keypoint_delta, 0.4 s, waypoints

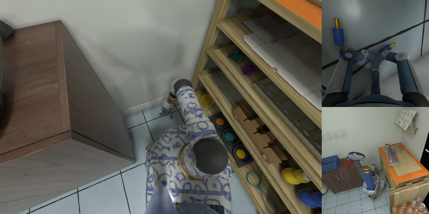R 24 1040 475, -34 91 -24, -87 -21 45, 0, tips 0 -7 134, 5 3 133, -7 5 135. Base. Head 3 63. Camera 1045, 0 89 45, 100 0 0

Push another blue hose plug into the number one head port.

R500495500504501498496499502t500506496i496497496m508494494 B500500500
